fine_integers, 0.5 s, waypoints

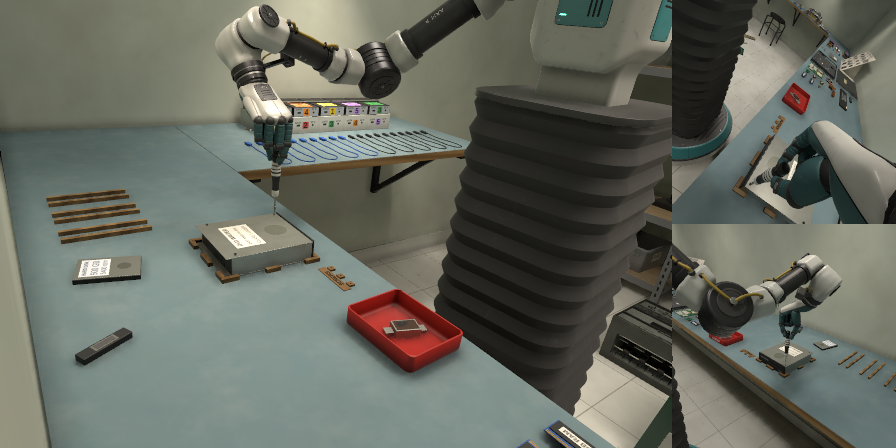R 417 -373 964, -5 1 -100, 5 100 1, 5, tips 15 32 124, 16 60 125, 6 44 66, -10 40 59, -20 38 54. Base. Camera 968 363 1226, -65 -65 -40, -73 67 9
41665,-37262,96433,-837,-30881,-113,464,1513,3227,12410,1604,5963,12477,629,4419,6616,-959,4004,5894,-2011,3841,5403,0,0,0

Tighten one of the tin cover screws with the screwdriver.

41934,-37117,96319,-843,-30881,-107,0,1687,4338,12074,1746,4983,12153,624,4419,6605,-985,4038,5904,-1943,3884,5428,2,-1,-2
